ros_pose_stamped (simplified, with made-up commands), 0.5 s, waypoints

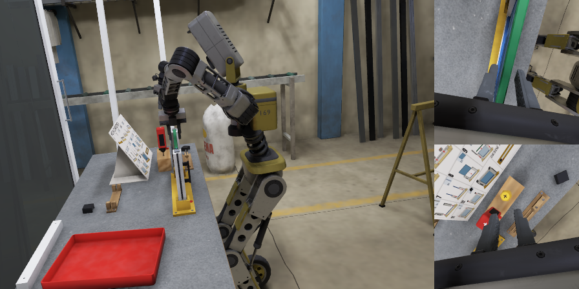R 363 -403 1063, 20 -14 -97, -64 -77 -3, 24. L 314 5 1006, -1 -26 -97, -100 0 1, 28. Base. Camera 307 1520 1436, -11 -95 -31, -99 14 -8
right_pose: {position: {x: 0.3633, y: -0.4029, z: 1.0633}, orientation: {x: 0.932, y: -0.339, z: 0.120, w: 0.029}}
right_gripper: {position: 0.0243}
left_pose: {position: {x: 0.3141, y: 0.0050, z: 1.0061}, orientation: {x: 0.702, y: -0.700, z: 0.088, w: 0.096}}
left_gripper: {position: 0.0278}
base: {forward: 0.0000, left: 0.0000, turn_left: 0.000}

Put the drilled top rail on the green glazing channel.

right_pose: {position: {x: 0.3635, y: -0.4029, z: 1.0635}, orientation: {x: 0.932, y: -0.339, z: 0.120, w: 0.029}}
left_pose: {position: {x: 0.3149, y: 0.0083, z: 1.0304}, orientation: {x: 0.702, y: -0.700, z: 0.088, w: 0.096}}
left_gripper: {position: 0.0319}
